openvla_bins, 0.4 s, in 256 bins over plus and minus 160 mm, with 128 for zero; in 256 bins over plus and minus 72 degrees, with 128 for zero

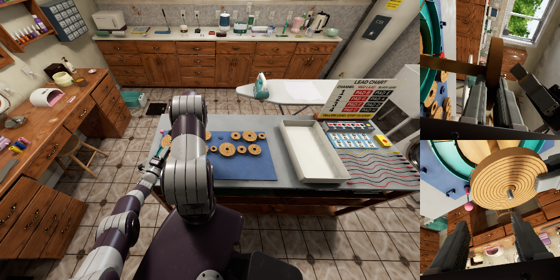R -195 -57 804, -58 35 73, -37 69 -62, 57. L -231 52 806, 30 -75 59, 0 -62 -78, 15. Base. Head -69 52. Camera 853, 0 -61 -79

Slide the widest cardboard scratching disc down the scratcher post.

167 125 131 128 131 132 154 129 144 148 128 128 128 28 128 128 128 128 128
